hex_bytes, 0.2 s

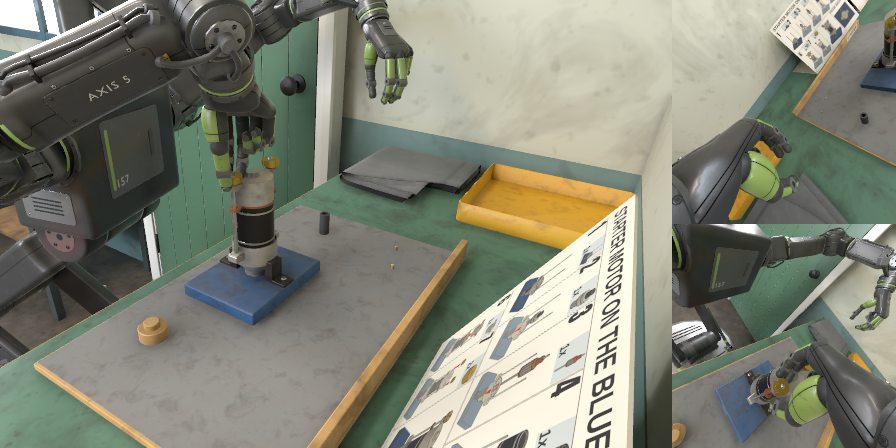R -125 222 562, -1 100 1, 3 -1 100, 28, tips 15 25 124, 23 68 126, 6 68 125, -10 40 66, -21 39 60. L 99 187 944, 0 100 0, -56 0 83, 33, tips 15 -23 125, 24 -70 125, 6 -71 125, -10 -40 66, -22 -39 59. Base. Camera 427, 2 46 89, 100 -5 0

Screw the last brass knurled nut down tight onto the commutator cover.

80880280980B7DD811CCE7FE8358008017B47F38007CE800800800800800800800800800800800800800A9D800800800800800800800800800800800800800800800800800800
